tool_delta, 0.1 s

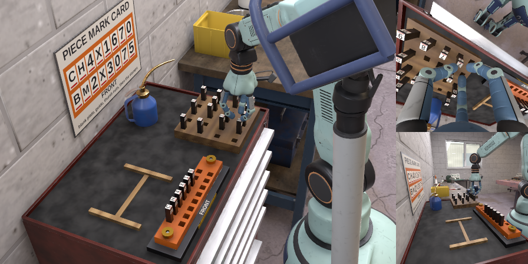R 100 827 1085, -1 100 -1, -39 -1 -92, 21, tips 0 -18 147, 16 9 146, -16 9 147. Base. Camera 933, -1 64 77, 100 2 0

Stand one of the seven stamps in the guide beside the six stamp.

R501494508501500500499i500500500m500500500 B500500500
